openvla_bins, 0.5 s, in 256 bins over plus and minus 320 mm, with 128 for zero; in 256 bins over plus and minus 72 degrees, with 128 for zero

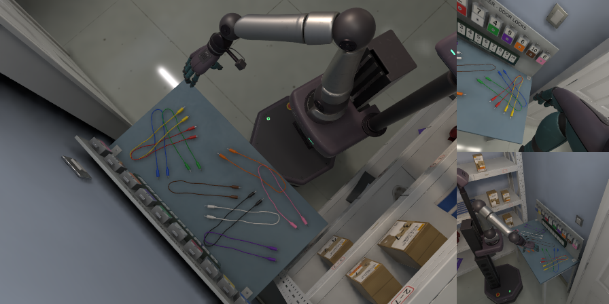R -79 -266 1225, 0 15 99, -87 50 -7, 96, tips 15 -12 123, 21 106 124, 4 106 125, -13 107 122, -28 104 102. Base. Camera 1497, 0 -15 -99

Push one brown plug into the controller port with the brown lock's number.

128 128 128 128 128 128 255 128 128 128 128 128 128 128 128 128 128 128 128 128 128 128 125 120 149
